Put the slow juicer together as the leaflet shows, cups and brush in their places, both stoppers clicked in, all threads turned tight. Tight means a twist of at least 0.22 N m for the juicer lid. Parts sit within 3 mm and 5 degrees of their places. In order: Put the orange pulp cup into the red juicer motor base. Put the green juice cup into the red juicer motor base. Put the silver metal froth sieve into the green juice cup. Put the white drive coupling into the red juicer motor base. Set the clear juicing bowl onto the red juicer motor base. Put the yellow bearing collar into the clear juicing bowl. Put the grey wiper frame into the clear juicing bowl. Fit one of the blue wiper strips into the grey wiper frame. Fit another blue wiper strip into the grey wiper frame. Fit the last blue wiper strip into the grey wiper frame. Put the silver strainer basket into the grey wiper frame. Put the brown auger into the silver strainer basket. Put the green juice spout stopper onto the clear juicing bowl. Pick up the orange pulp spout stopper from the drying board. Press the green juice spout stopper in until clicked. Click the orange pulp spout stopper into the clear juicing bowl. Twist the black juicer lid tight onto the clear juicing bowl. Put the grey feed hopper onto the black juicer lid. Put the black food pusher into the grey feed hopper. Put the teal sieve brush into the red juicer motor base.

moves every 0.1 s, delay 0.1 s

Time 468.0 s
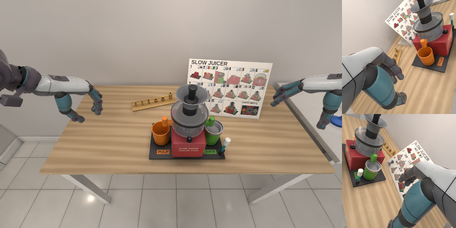C548 R608594336500600499436500577119t522486652i534629653m509630654e672542216 L428594336500600500436500423033t521469653i534416655m509415654e328534238 E500548

hold
hold
hold
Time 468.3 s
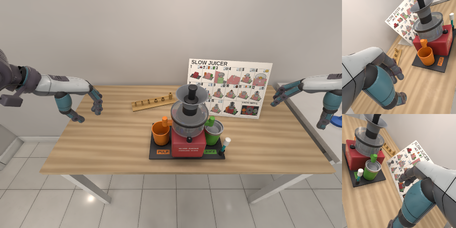C548 R608594336500600499436500577119t522486652i534629653m509630654e672542216 L428595336500600500436500423033t521469653i534416655m509415654e328534238 E500548

hold
hold
hold
hold
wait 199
done
